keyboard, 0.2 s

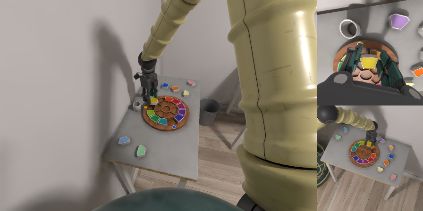R -49 533 614, 1 100 0, 60 -1 80, 48. Base. Camera 609, 0 70 71, 100 0 0

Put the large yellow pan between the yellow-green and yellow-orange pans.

> a13 f3 s16 q6 x8
